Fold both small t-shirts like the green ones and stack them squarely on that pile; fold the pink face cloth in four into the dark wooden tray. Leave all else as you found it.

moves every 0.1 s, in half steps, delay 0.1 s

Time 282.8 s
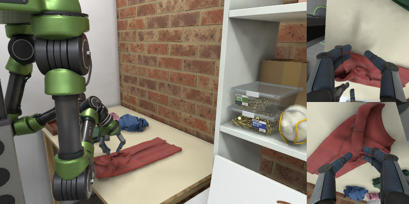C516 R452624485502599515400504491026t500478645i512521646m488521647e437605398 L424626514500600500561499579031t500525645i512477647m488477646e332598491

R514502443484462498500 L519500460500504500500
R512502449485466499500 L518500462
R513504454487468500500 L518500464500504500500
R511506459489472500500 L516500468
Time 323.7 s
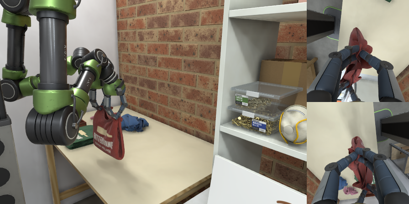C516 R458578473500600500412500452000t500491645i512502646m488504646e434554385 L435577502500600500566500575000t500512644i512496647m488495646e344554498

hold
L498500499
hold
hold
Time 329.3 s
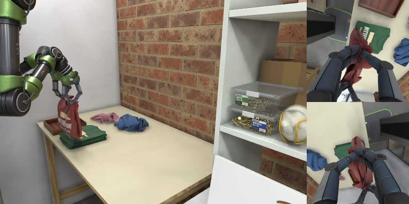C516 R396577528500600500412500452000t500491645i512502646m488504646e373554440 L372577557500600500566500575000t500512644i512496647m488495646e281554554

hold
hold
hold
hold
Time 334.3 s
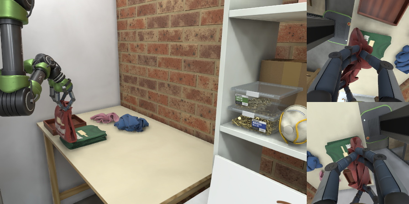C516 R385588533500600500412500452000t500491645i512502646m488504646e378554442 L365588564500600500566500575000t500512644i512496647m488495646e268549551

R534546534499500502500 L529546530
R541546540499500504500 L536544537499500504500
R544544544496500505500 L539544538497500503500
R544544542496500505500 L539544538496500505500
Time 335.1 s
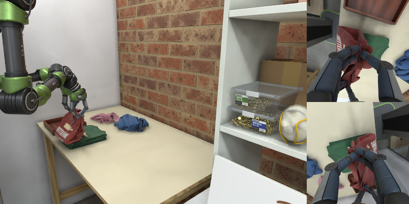C516 R397603545495600496412494452000t500491645i512502646m488504646e374556453 L376603575495600496566506575000t500512644i512496647m488495646e282554546

R528532527497500503500 L525532524
R525528524496500505500 L522530521497500503500
R523524519 L518526520497500503500
R515516512 L512516513
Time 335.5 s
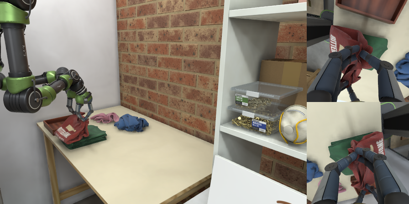C516 R402609550493600494412491453000t500491645i512502646m488504646e374557460 L380609580493600494566509574000t500512644i512496647m488495646e288555546

L506508507
hold
R498500499
hold
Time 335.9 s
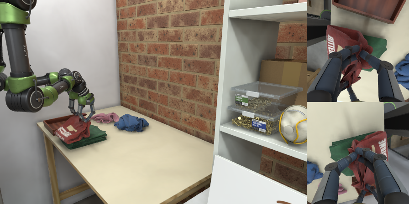C516 R404610551492599494412490453000t500491645i512502646m488504646e374557462 L381610581492599493566510574000t500512644i512496647m488495646e291556547

hold
hold
hold
hold
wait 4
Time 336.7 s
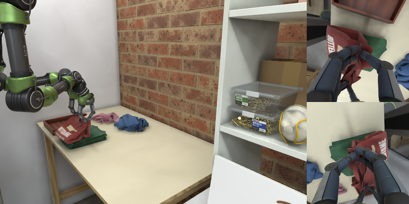C516 R404610551492600494412490453000t500491645i512502646m488504646e374557462 L381610581492599493566510574000t500512644i512496647m488495646e291556547

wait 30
R505504504499500502500 L503504503499500502500
R511510510 L510508508
R516514514499500504500 L516514514499500504500
R519518518499500504500 L519518518
R524522522499500504500 L522522521499500504500
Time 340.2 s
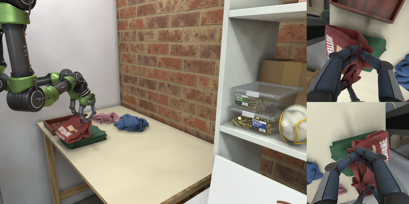C516 R405612553491599493413489453000t500491645i512502646m488504646e375557464 L383612582491599493566511574000t500512644i512496647m488495646e294556547

R525526524497498503500 L524526522497500503500
R526530527497500503500 L525530524497500503500
R528532527496500505500 L527532525497500503500
R528534527 L529534526498500506500
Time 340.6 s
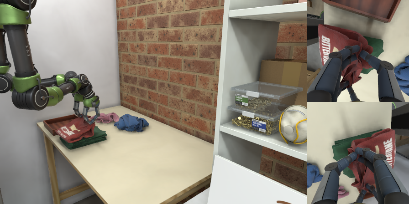C516 R409616557489599491413486453000t500491645i512502646m488504646e376557470 L386616586489599491566514574000t500512644i512496647m488495646e300557549

R529536526496500505500 L527536525498500506500
R527536525 L527536525496500505500
R526534522497500503500 L524534522
R523532519499500504500 L521532518497500503500
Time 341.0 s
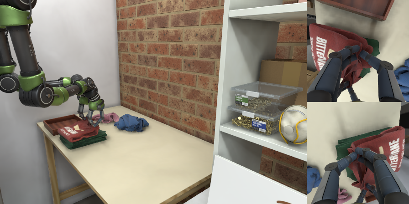C516 R414622561486598489413483453000t500491645i512502646m488504646e379556477 L391622590486598490565517574000t500512644i512496647m488495646e307557552

R519528518499500504500 L517528517
R516526514499500504500 L514526514499500504500
R514522514 L512522513
R510516508 L508516507
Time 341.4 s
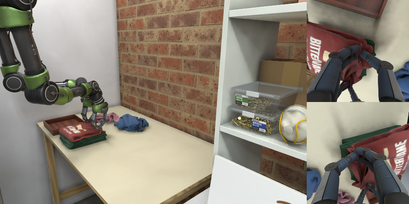C516 R417627564484598488414480453000t500492645i512502646m488504646e382555483 L394627593484598488565520574000t500512644i512496647m488495646e313557554

R505508504500500500500
hold
hold
hold
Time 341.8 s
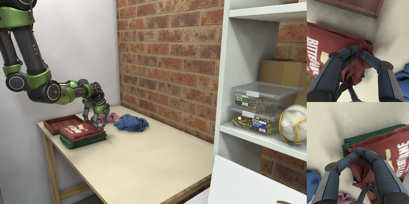C516 R419629566483598487414479453000t500492645i512502646m488504646e383555485 L396629594483598488565520574000t500512644i512496647m488495646e315557555

hold
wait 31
R499506497 L498506499498500499500
R497512497 L499512497
R496516494 L497516497
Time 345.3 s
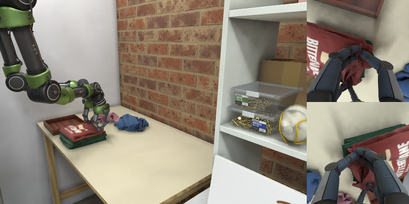C516 R419629566483598487414479453000t500492644i512502646m488504646e383555485 L395629594483598488565520573000t500512644i512496647m488495646e315557555

R496518494 L497518497
R496518494498500499500 L495518496
R496520494 L495520496500498500500
R496518494
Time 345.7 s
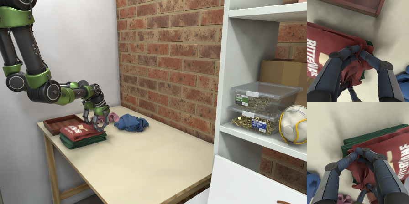C516 R418631565484598488414480453000t500492644i512502646m488504646e383554485 L396631594484598487565520573000t500512644i512496647m488496646e315556555

hold
hold
hold
hold
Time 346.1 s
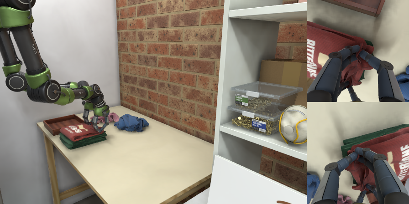C516 R418632565484598487414480453000t500492644i512502646m488504646e383554486 L396632594484598487564520574000t500512644i512496647m488496646e315556555

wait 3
R498514495t500524485i500482489m500481489 L494516500t500476487i500520488m500518490
R500516496500500500500t500506495i500500496m500498496 L496516500500500500500t500492496i500502496m500501497
R501516496t500486501i500516500m500517500 L497518503t500510501i500483500m500483501
R503516497t500480502i500524501m500522501 Lt500516502i500478500m500478501
R503514497501500498500t500476504i500526502m500524503 L497516503500500500500t500519503i500476501m500477502
R503514497t500475504i500523501m500523503 L497514501503500499500t500520503i500478501m500479502
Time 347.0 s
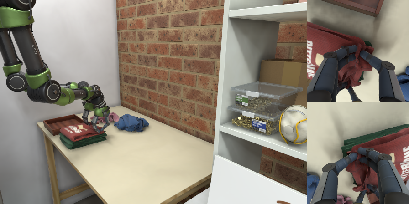C516 R419633565484598488414480453001t500490642i512508645m488509644e383554486 L396633595485598487564520574007t500514643i512490645m488490644e316556555

R503516499t500475504i500516500m500519502 L499514504t500522503i500484500m500484501
R504516500499500497500t500475503i500510499m500514501 L500516504t500523504i500489500
R508518501t500474504i500499500 L502518507500500500500t500523504i500494500
R510520502499502497500t500493503i500497500m500499500 L503518510500500500500t500505503i500502500m500502500
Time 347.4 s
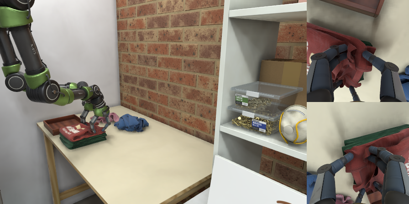C516 R419633565486598489414482453037t500480642i512535646m488533646e383554485 L396633595486598489565518574037t500521642i512466646m488466646e315556555

R511522500t500508500i500489499m500488499 L501520509500500500500t500491499i500513499m500513498
R509522499t500520494i500481496m500478495 L499522508t500479493i500522496m500523495
R505522493497500501500t500526489i500476493m500474492 L494522504499500502500t500474489i500525494m500526493
R500518494499500502500t500518494i500483496m500482495 L494520500t500483493i500518495m500519495
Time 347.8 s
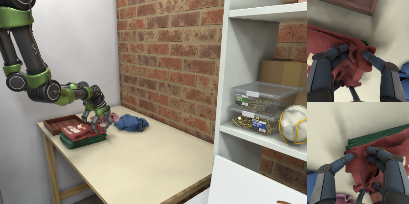C516 R421633567488599490413484453024t500485641i512526645m488525645e383554486 L398633597488599490565516574025t500515641i512473645m488473645e316556556

Rt500505501i500494500m500489499 L495516502t500496500i500511498m500513498
Rt500494506i500502503m500495502 L498516506503500499500t500505505i500505500m500508500
R504512500t500493506i500504502m500498502 Lt500508506i500502501m500504501
Rt500493505i500505502m500499502 Lt500508505i500500501m500502501
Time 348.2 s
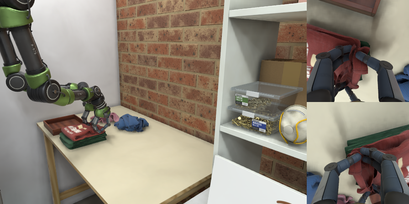C516 R420634566487599490413483453000t500498638i512514643m488517643e383554486 L397634596487599489565517574009t500504638i512480644m488478644e316556556

Rt500493505i500505502m500499502 Lt500507504i500500501m500502501
R503514499499500497500t500492505i500505502m500500502 Lt500507503i500500501m500502501
Rt500491505 Lt500508504i500499502m500501502
Rm500500502
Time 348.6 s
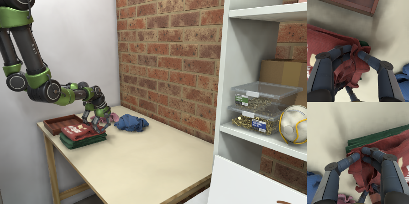C516 R421634566486599490413483453004t500496641i512518645m488518644e383554486 L397633596487599489565517574015t500508641i512477645m488476645e316556556

Ri500503501 Lt500508504i500499501m500501501
hold
Rt500491504
Rm500500502
R506508500500500496500 L500510506505500498500i500499501m500501501
R513494505503500491500 L504500512508500495500
R515476506507500488500i500502501 L505482515512500490500t500508503
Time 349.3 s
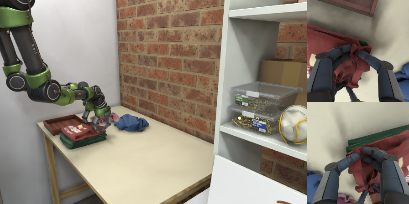C516 R421633566488599490413484453008t500494642i512520646m488520646e383554486 L397633597488599490565515574018t500510642i512476646m488475646e316556556

R513458505510500484500 L504462512514500486500
R508440503510500484500 L502444507514500486500
R501430498510500484500 L499430502512500485500
R498430495509500488500t500493501i500497500 L494430498510500489500t500511501i500498500m500497500
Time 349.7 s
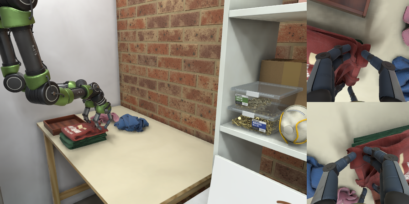C516 R424627568495600495412493452015t500487645i512521646m488519647e382555482 L399627599495600496566506575024t500517645i512475646m488476647e312557554

R498438495508500490500t500485501i500506500m500508500 L497436497508500490500m500497500
R501456498 L499456497
Rt500490500 Lt500504500
hold
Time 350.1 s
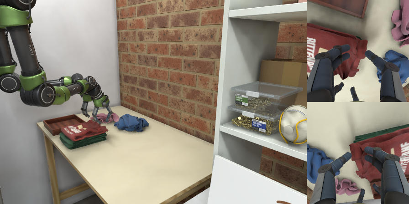C516 R424617567500600499412500452033t500474646i512525646m488525647e380556478 L398618599500600501566500575037t500527646i512473647m488473647e307557552

hold
hold
hold
hold
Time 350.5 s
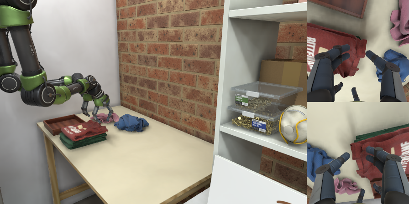C516 R424617568500600499412500452038t500472646i512527646m488527647e380556478 L398617599500600501566500575038t500528646i512473647m488473647e307557552

hold
hold
hold
B503494500
B507484500
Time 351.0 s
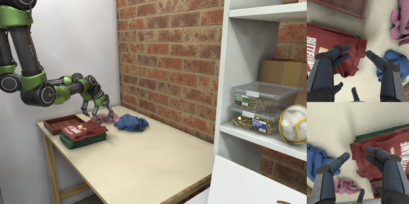C516 R424617567500600499412500452038t500472646i512527646m488527647e380556478 L398617599500600501566500575038t500528646i512473647m488473647e307557552

R501500496 B512472500
B517462500
B522453500
B524447500
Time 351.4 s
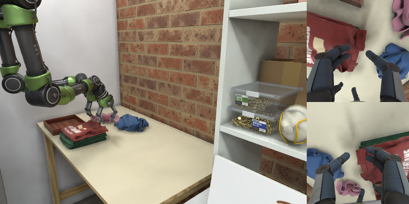C516 R433617562501600499412500452038t500472646i512527646m488527647e390556472 L408617594500600500566500575038t500528646i512473647m488473647e318557546

B525443499
B526442499
B526443500
B524447500
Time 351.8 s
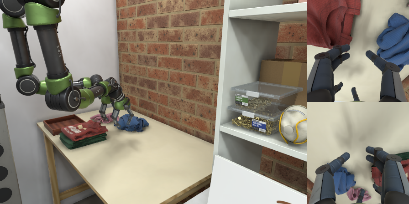C516 R459617549500600499412500452038t500472646i512527646m488527647e414556460 L433617581500600501566500575038t500528646i512473647m488473647e342557534

B522452500
L496498500 B519459500
B514469500
B509480500
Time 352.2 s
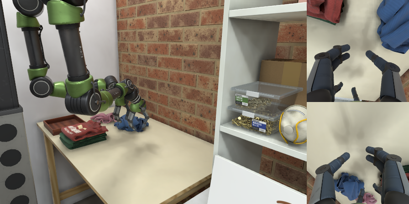C516 R480617539500600499412500452038t500472646i512527646m488527647e435556450 L455617570500600501566500575038t500528646i512473647m488473647e363557523

B504491500
hold
hold
hold
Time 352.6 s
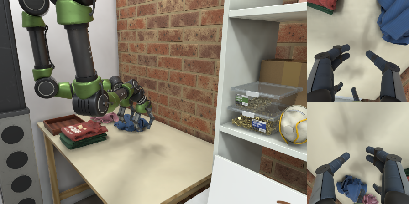C516 R485617536500600499412500452038t500472646i512527646m488527647e440556447 L459617568500600501566500575038t500528646i512473647m488473647e368557521

hold
hold
hold
hold
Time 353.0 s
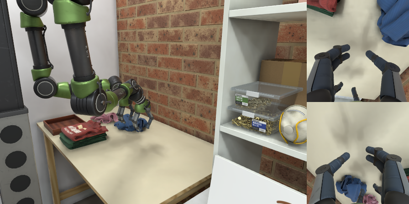C516 R484617537500600499412500452038t500472646i512527646m488527647e440556447 L459617568500600500566500575038t500528646i512473647m488473647e368557521

hold
hold
R504492482500502500500 L498494512t500499500m500501500
R514486462 L502490524501500498500t500491498i500506499m500506499
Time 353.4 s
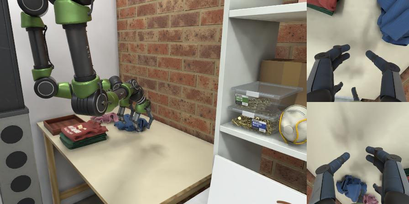C516 R485617536500600499412500452038t500472646i512527646m488527647e440556447 L459617568500600501566500575038t500528646i512473647m488473647e368557521

R521480442502504501500 L503488537501500496500t500496500i500503500m500503500
R524478430502506501500 L503488544t500491497i500507498m500507498
R526474418500508500500 L501488549504500495500t500483494i500514496m500514496
R528474408500508500500 L499490555505500493500t500502501i500500501m500500501
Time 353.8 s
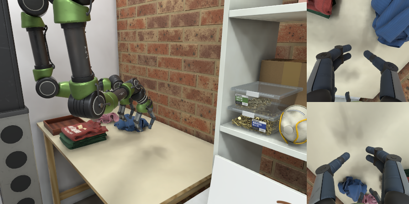C516 R487614529500600500411500454038t500472646i512527646m488527647e439557441 L460616573501600501566499575028t500522645i512477646m488477646e369557522

R528474400500510500500 L498494557507500494500m500496502
R529476393500510500500 L498498557507500492500
R527480391500512500500 L499508555507500492500
R527482393498512499500 L498518551508500490500
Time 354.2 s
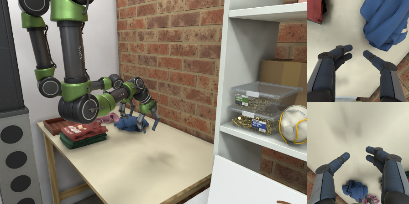C516 R492610514500600500409500459038t500472646i512527646m488527647e434557431 L460615583505600504566494575027t500522645i512478647m488478647e371557523

R521486401498512499500 L497528544508500490500
R518488411499510497500 L495534537508500490500
R512492421501508498500 L495536530508500490500
R510494433500508500500 L497534525507500492500
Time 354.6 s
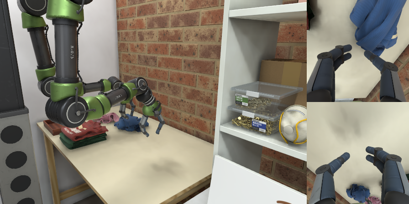C516 R496608499500600500407500464038t500472646i512527646m488527647e427556423 L460618590509599507566489574030t500524646i512477647m488477647e372557524

R506496455 L497524514
R503498475 L497512508503500497500
hold
hold
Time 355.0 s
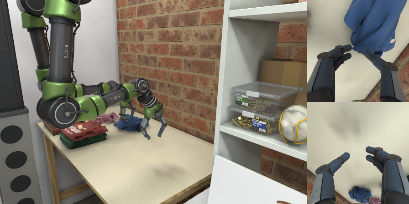C516 R498607489500600500405500468038t500472646i512527646m488527647e422555420 L460623594513599510565484574030t500524646i512477647m488477647e372557524

hold
L501506496503500497500
L502516494504500495500
L503528492505502493500
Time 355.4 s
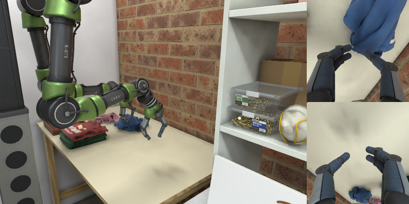C516 R498607489500600500405500468038t500472646i512527646m488527647e422555420 L460624594514598511565482574030t500524646i512477647m488477647e372557524

L503534492507502494500
L503540492507502494500
L502544494507502494500
L502544494505502493500
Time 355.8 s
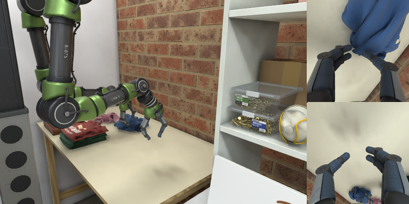C516 R498607489500600500405500468038t500472646i512527646m488527647e422555420 L460630593518597514565478573030t500524646i512477647m488477647e371557524

L501542496
L501536498501500496500
L499530497
L499520497
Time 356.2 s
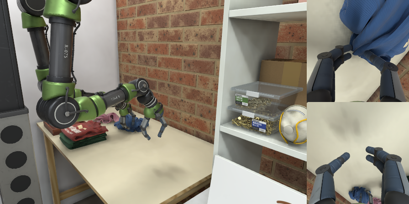C516 R498607489500600500405500468038t500472646i512527646m488527647e422555420 L461637593520597516565475572030t500524646i512477647m488477647e372557524

hold
hold
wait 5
L497500497t500496500i500505500m500505500
L495500496t500495500i500506500
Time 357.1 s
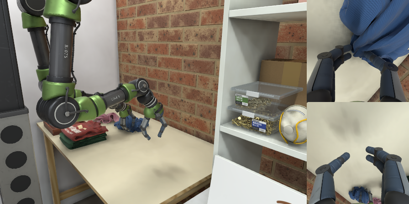C516 R498607489500600500405500468038t500472646i512527646m488527647e422555420 L461639592520597516565475572030t500524646i512477647m488477647e373557525

Lt500495500m500506500
L494498493t500495500i500506500m500506500
L494498493t500495500i500506500m500506500
L494498493t500494500i500506500m500506500
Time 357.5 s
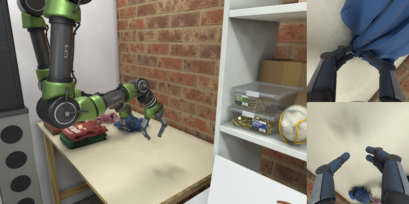C516 R498607489500600500405500468038t500472646i512527646m488527647e422555420 L460639592520597516565475572019t500519646i512483647m488483647e372557524

L494498493t500494500i500506500m500506500
Lt500494500i500506500m500506500
L494500493t500494500i500506500m500506500
Lt500494499i500507499m500506499
